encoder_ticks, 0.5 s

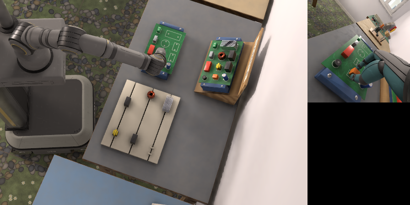R joints 29 49 19 72 27 58 -97, 573 -39 50, 1 1 -100, 40 92 1, 5, tips 13 27 104, 13 50 106, 6 38 53. Torso joints 497. Base. Camera 437 -818 1687, 6 34 -94, 100 -6 4
2374,2600,2266,2871,2360,2713,946,5,13,27,104,13,50,106,6,38,53,497,0,0,2048

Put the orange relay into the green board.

2376,2607,2266,2875,2360,2705,938,0,14,36,102,14,40,103,6,38,53,497,0,0,2048
